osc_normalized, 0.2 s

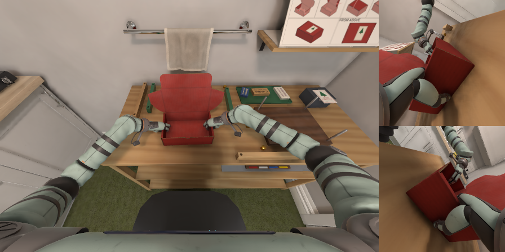R 492 -106 17, 22 13 -97, 4 99 15, 3, tips 11 29 104, 18 43 104, 5 46 104. L 481 132 19, 36 -20 -91, -14 96 -26, 6, tips 13 -31 104, 18 -47 103, 3 -51 104. Base. Head 0 50. Camera 106 0 584, 58 0 -81, 0 -100 0

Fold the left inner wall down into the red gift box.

[0.000, -0.001, 0.008, -0.008, 0.002, -0.003, 0.99, -0.026, -0.152, 0.088, 0.011, 0.115, 0.088, 0.002, 0.039, 0.020, 0.001, 0.002, 0.018, 0.037, 0.048, -0.005, 1.00, -0.008, 0.085, 0.040, 0.003, -0.030, 0.013, -0.003, -0.020, 0.011, 0.000, 0.000, 0.000, 0.000, 0.000]
